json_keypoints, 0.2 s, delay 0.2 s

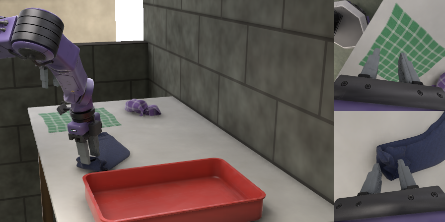R 386 -195 42, 14 13 -98, 72 67 19, 36. L 342 357 142, 0 0 -100, 89 46 0, 40. Base. Camera 155 -1511 550, 32 91 -27, 94 -33 1
{"right": {"points": [368.9, -210.9, 160.0, 365.4, -214.1, 36.8, 405.6, -176.3, 47.5]}, "left": {"points": [342.2, 357.3, 262.0, 368.8, 371.0, 141.9, 315.3, 343.2, 142.0]}, "base": [0.0, 0.0, 0.000]}

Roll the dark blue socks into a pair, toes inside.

{"right": {"points": [367.4, -212.4, 134.6, 364.1, -214.8, 11.5, 404.4, -177.0, 22.5]}, "left": {"points": [343.0, 357.9, 261.4, 369.5, 371.6, 141.3, 316.1, 343.9, 141.4]}, "base": [0.1, 0.0, 0.000]}
